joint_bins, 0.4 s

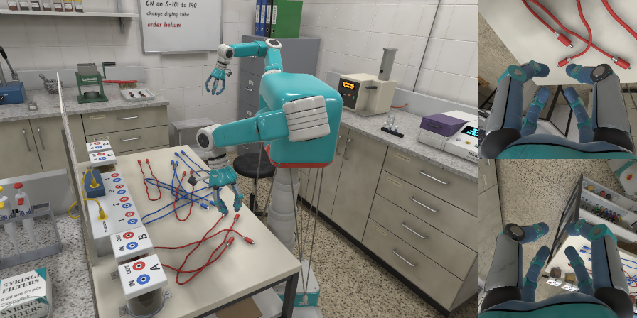R joints 74 120 -63 131 106 -72 -57, 330 -443 245, 29 0 -96, 1 100 0, 34, tips 0 -24 124, 24 0 123, 0 24 123, -24 0 123. L joints 96 94 -109 125 -86 88 3, 298 453 120, -24 28 -93, 69 -62 -37, 33, tips 0 23 123, 23 0 123, 0 -23 123, -23 0 123. Torso joints 505. Base. Camera 366 1202 649, -10 -89 -44, -99 10 4

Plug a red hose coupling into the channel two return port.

128 128 128 128 128 128 128 69 128 128 128 128 128 128 128 128 128 128 128 128 131 107 113 128 134 145 228 68 128 128 128 128 128 128 128 128 128 128 128 128 128 128 128 128
